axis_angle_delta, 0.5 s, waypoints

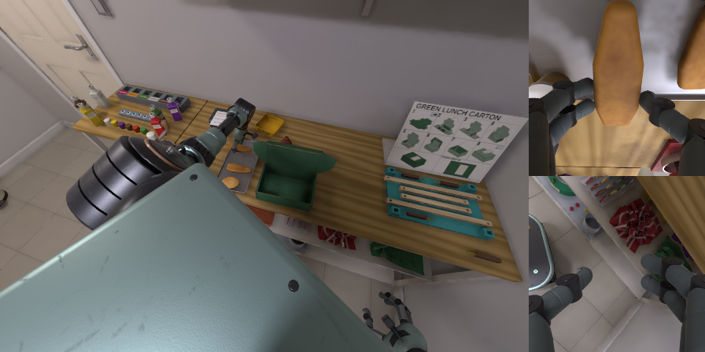R 318 -191 109, 45 40 -80, 89 -20 40, 47, tips 0 -33 145, 12 31 147, -12 32 146. L 449 603 63, -14 22 -97, -88 -48 2, 42, tips 0 30 145, 12 -29 146, -12 -30 147. Base. Head 46 57. Camera 103 51 766, 38 39 -84, 71 -70 0

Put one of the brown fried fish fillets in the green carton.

right position: -0.1 0.0 0.0; rotation: 0.11 -0.99 0.02 0.1; gripper: 4.8; thumb: 0.0 0.0 0.0; index: 0.0 0.0 0.0; middle: 0.0 0.0 0.0
left position: -4.3 -0.8 1.0; rotation: -0.31 0.02 -0.95 21.5; gripper: 2.8; thumb: 0.0 -0.7 -0.2; index: 0.0 0.4 -0.1; middle: 0.0 0.5 -0.1
base: 0.0 0.0 0.0
